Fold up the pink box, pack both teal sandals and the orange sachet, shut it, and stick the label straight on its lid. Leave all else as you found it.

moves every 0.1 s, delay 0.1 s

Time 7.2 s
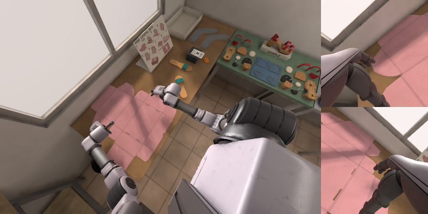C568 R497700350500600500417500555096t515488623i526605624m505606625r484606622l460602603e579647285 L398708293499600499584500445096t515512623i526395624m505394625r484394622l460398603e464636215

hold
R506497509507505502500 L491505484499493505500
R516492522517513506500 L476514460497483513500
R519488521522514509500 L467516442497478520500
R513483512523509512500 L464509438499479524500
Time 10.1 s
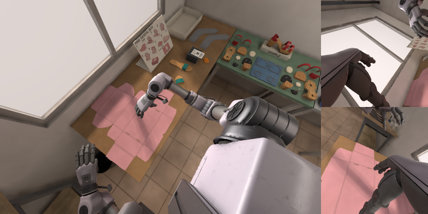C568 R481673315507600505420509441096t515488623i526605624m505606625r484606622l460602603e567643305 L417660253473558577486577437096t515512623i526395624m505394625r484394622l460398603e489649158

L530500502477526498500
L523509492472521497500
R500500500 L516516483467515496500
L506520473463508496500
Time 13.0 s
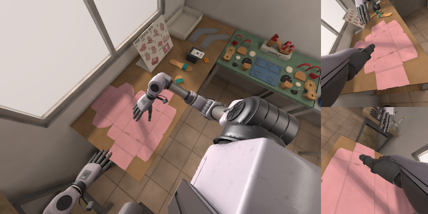C568 R481673315507600505420509441035t568595579i530641600m505649607r481637605l457618590e567643305 L424673228498600491477491403028t555396574i530359600m505347602r480355597l456380589e466643153

Rr499507492l499503497
Rt494504498m500504496l499502497
Rr500502498 B496495500
B489485500
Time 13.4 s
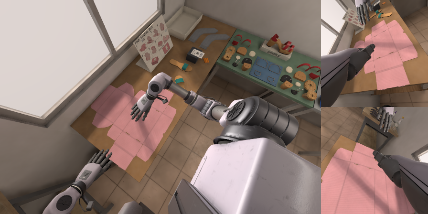C569 R481673315507600505420508441029t556604574i530641600m505653602r480644597l456620588e567643305 L423673228498600491477491403028t555396574i530359600m505347602r480355597l456381589e466643153

Rt501500500 B479472499
B471462498
B468458498
Rt499500500 L500500500 B469459499
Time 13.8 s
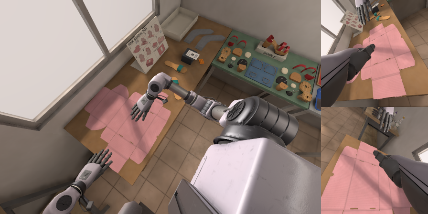C568 R481673315507600505420509441029t558603574i530641600m505653602r480645598l456620589e567643305 L424673228498600491477491403028t555396574i530359600m505347602r480355597l456381589e466643153

B475467500
Rt498501500 B483478500
B493491499
hold
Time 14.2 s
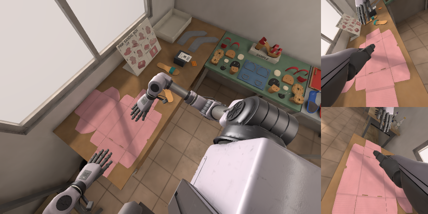C568 R481673315507600505420509441028t556604574i530641600m505653602r480645598l456620589e567643305 L424673228498600491477491403028t555396574i530359600m505347602r480355597l456381589e466643153

Rt499500500
hold
hold
hold
